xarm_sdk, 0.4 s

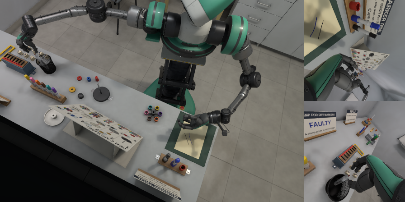R 216 -888 173, 0 7 -100, -5 -100 -7, 32, tips 15 23 124, 24 71 126, 6 70 126, -10 40 66, -21 39 60. L 486 23 194, 2 -92 39, -36 35 86, 32, tips 15 -23 124, 24 -70 125, 6 -70 125, -10 -41 66, -21 -39 60. Base. Camera 848 -139 1072, -44 -1 -90, -16 98 7
right.set_servo_cartesian([216.2, -887.9, 172.7, -175.7, 0.1, -2.9])
right.set_gripper_position(286)
right.move_thumb(14.8, 23.0, 124.4)
right.move_index(24.1, 70.6, 125.6)
right.move_middle(6.0, 69.9, 125.5)
right.move_ring(-9.6, 40.4, 65.6)
right.move_little(-21.4, 38.9, 59.5)
left.set_servo_cartesian([486.5, 22.6, 194.1, 65.8, -18.8, 9.6])
left.set_gripper_position(282)
left.move_thumb(14.6, -23.2, 124.1)
left.move_index(24.1, -70.3, 125.0)
left.move_middle(5.9, -69.8, 125.0)
left.move_ring(-9.6, -40.6, 65.7)
left.move_little(-21.5, -38.8, 59.6)
base.move(0.0, 0.0, 0.0)

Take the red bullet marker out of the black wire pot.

right.set_servo_cartesian([216.1, -884.7, 142.2, -175.7, 0.1, -2.9])
right.set_gripper_position(247)
right.move_thumb(14.8, 25.9, 124.4)
right.move_index(24.1, 66.6, 125.6)
right.move_middle(6.0, 66.9, 125.5)
right.move_little(-21.1, 39.0, 59.2)
left.set_servo_cartesian([486.5, 22.8, 194.1, 65.8, -18.8, 9.6])
left.set_gripper_position(285)
left.move_thumb(14.5, -23.4, 124.1)
left.move_index(24.1, -70.6, 125.1)
left.move_middle(5.8, -69.5, 124.9)
left.move_ring(-9.7, -40.8, 64.9)
left.move_little(-21.4, -39.3, 59.4)
base.move(0.0, 0.1, 0.0)
